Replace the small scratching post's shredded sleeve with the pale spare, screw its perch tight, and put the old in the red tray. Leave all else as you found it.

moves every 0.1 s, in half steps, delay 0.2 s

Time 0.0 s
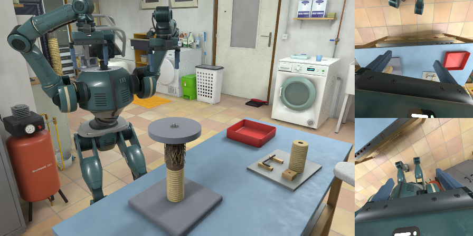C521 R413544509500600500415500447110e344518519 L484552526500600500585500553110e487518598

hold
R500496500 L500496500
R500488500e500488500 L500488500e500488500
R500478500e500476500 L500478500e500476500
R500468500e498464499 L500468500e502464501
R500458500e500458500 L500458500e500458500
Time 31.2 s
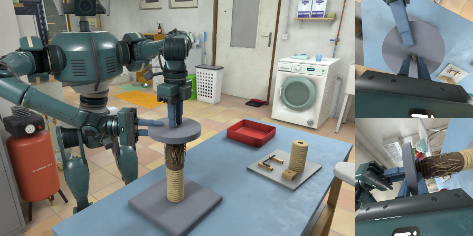C521 R487577431599500488500600502018e369538429 L496574429499600500566501575020e498523504

L500500500500544500500
hold
hold
L500500500500498500480
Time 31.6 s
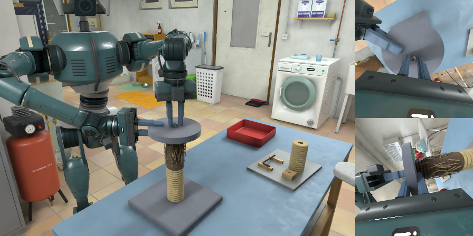C521 R487577431599500488500600502018e369538429 L496574429499600500598501521020e498523504

hold
hold
hold
hold
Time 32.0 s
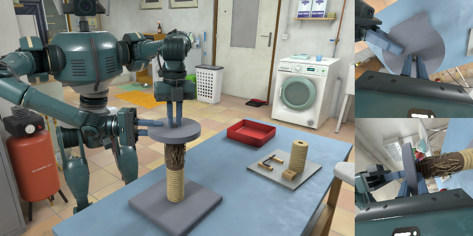C521 R487577431599500488500600502018e369538429 L495574428499600500598501521012e498523504

L504500502500468500500
L504500502500422500500
L505500503501390498500
L504500502501378498500
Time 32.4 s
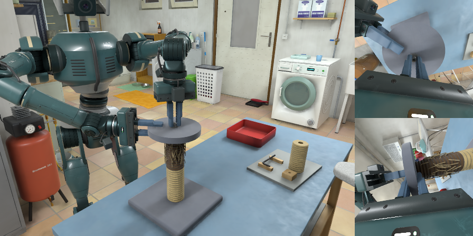C521 R487577431599500488500600502018e369538429 L495574428499600500589501545012e498523504

L504500502503376499500
L504500502502376501500
L504500500501378498500e497490501
L504500500501378498500
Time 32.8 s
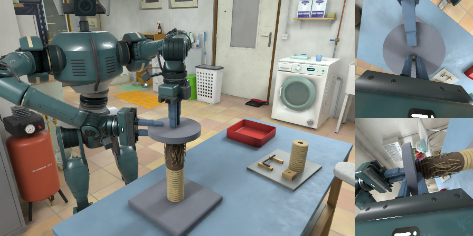C521 R487577431599500488500600502018e369538429 L495574429498600500522500598012e498522504

L504500500501378498500
L504500500501378498500
L504500500503376499500
L504500500501378498500e495488497
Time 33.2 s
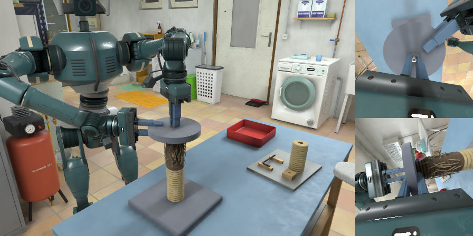C521 R487577431599501488500600502018e369538429 L495574429498600500448499585012e498521504

L504498500501378498500
L504498500501378498500
L505498498501376498500
L505498498501376498500
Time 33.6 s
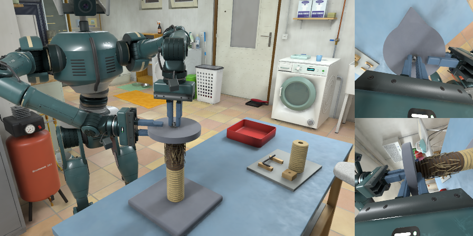C521 R487577431599500488500600502018e369538429 L495574429498600500401498514012e497519504

L505498498501376498500
L505498498501378498500
L507498499501378498500e493484501
L507498499502378496500
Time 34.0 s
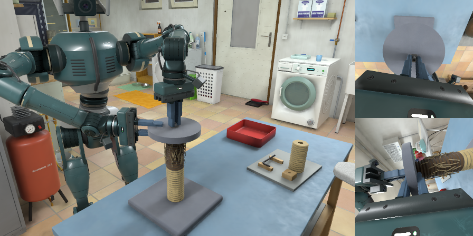C521 R487577431599500488500600502018e369538429 L495574429498600500427499431012e497518504

L507498499502378496500
L507498499501378498500
L507498499501376498500
L506498501502376496500
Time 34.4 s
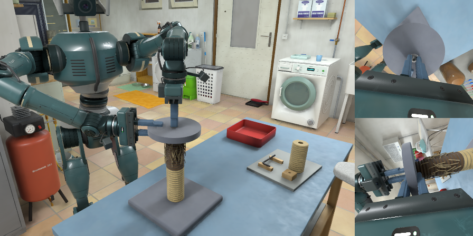C521 R487577431599500488500600502018e369538429 L495574429498600500507500400012e495515504

L506498501502378496500
L506498501501378498500
L506498501501408498500
L506498501501456498500
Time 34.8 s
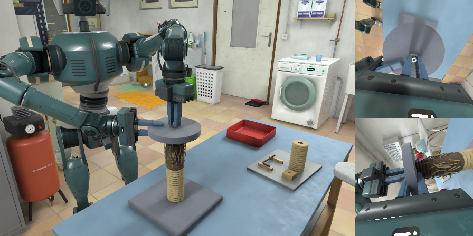C521 R487577431599500488500600502018e369538429 L495574429498600500588501452012e494513504

hold
hold
L500500500500500500500
hold
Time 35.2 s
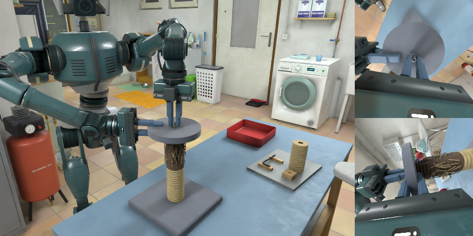C521 R487577431599500488500600502018e369538429 L495574429498600500595501469012e493513503

hold
hold
L502500501500500500510
L502500501500500500508
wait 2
L500500500500504500500
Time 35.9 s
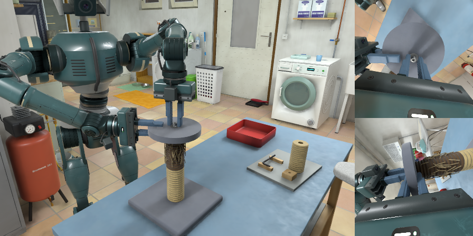C521 R488577431599500488500600502018e369538429 L495574429498600500595501469020e494513504

L500500500500538500500
L502500501500580500500
L504500500500602500500
L503498499498606499500
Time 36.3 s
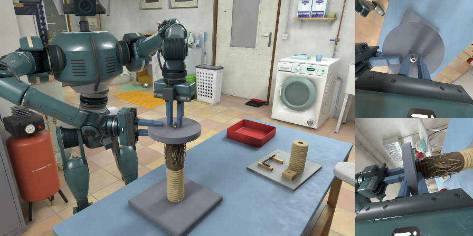C521 R487577431599500488500600502018e369538429 L495574429499600500587501451020e494513503

L500498500497608501500
L499500502500608500500
L500502500500608500500
L500500500500608500500
